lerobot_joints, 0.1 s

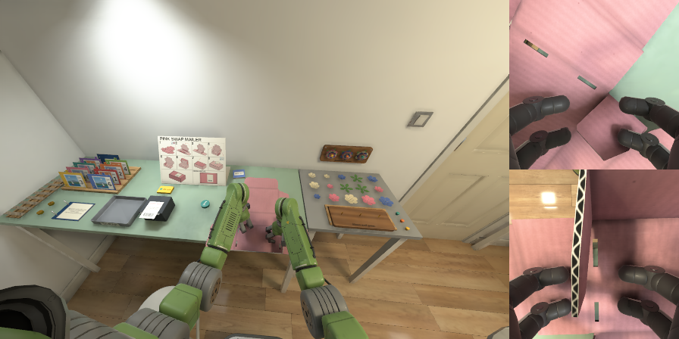R joints -14 5 30 64 138 123 61, 518 -90 1, 1 0 -100, 0 100 0, 45, tips 18 -31 131, 18 31 130, -18 31 131, -18 -31 130. L joints -12 13 25 66 136 122 5, 571 100 41, 11 0 -99, 81 58 9, 46, tips 18 31 131, 18 -31 130, -18 -31 131, -18 32 131. Torso joints 734. Base. Camera 112 6 789, 76 5 -65, 6 -100 0
{"right_j1.pos": -13.6, "right_j2.pos": 5.4, "right_j3.pos": 30.0, "right_j4.pos": 64.2, "right_j5.pos": 137.7, "right_j6.pos": 122.6, "right_j7.pos": 61.4, "right_grip.pos": 36, "right_thumb_x.pos": 18.3, "right_thumb_y.pos": -30.7, "right_thumb_z.pos": 130.5, "right_index_x.pos": 18.4, "right_index_y.pos": 30.7, "right_index_z.pos": 130.2, "right_middle_x.pos": -18.4, "right_middle_y.pos": 31.2, "right_middle_z.pos": 130.5, "right_ring_x.pos": -18.4, "right_ring_y.pos": -30.9, "right_ring_z.pos": 130.4, "left_j1.pos": -11.9, "left_j2.pos": 13.4, "left_j3.pos": 25.2, "left_j4.pos": 66.0, "left_j5.pos": 136.5, "left_j6.pos": 122.4, "left_j7.pos": 4.7, "left_grip.pos": 36, "left_thumb_x.pos": 18.4, "left_thumb_y.pos": 30.7, "left_thumb_z.pos": 130.8, "left_index_x.pos": 18.4, "left_index_y.pos": -31.1, "left_index_z.pos": 130.5, "left_middle_x.pos": -18.4, "left_middle_y.pos": -30.9, "left_middle_z.pos": 130.6, "left_ring_x.pos": -18.4, "left_ring_y.pos": 32.2, "left_ring_z.pos": 130.7, "t1.pos": 733.7, "forward.pos": 0.0, "left.pos": 0.0, "turn_left.pos": 0.0}

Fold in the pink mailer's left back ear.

{"right_j1.pos": -13.7, "right_j2.pos": 5.9, "right_j3.pos": 28.3, "right_j4.pos": 63.3, "right_j5.pos": 138.7, "right_j6.pos": 120.5, "right_j7.pos": 62.5, "right_grip.pos": 45, "right_thumb_x.pos": 18.2, "right_thumb_y.pos": -33.4, "right_thumb_z.pos": 132.6, "right_index_x.pos": 18.4, "right_index_y.pos": 38.6, "right_index_z.pos": 134.3, "right_middle_x.pos": -18.4, "right_middle_y.pos": 35.2, "right_middle_z.pos": 132.7, "right_ring_x.pos": -18.4, "right_ring_y.pos": -34.0, "right_ring_z.pos": 133.3, "left_j1.pos": -14.4, "left_j2.pos": 14.9, "left_j3.pos": 21.4, "left_j4.pos": 65.6, "left_j5.pos": 140.1, "left_j6.pos": 114.5, "left_j7.pos": 11.2, "left_grip.pos": 37, "left_thumb_x.pos": 18.4, "left_thumb_y.pos": 31.5, "left_thumb_z.pos": 131.0, "left_index_x.pos": 18.4, "left_index_y.pos": -31.4, "left_index_z.pos": 130.5, "left_middle_x.pos": -18.4, "left_middle_y.pos": -30.9, "left_middle_z.pos": 130.8, "left_ring_x.pos": -18.4, "left_ring_y.pos": 30.1, "left_ring_z.pos": 130.1, "t1.pos": 732.8, "forward.pos": 0.1, "left.pos": 0.0, "turn_left.pos": 0.0}
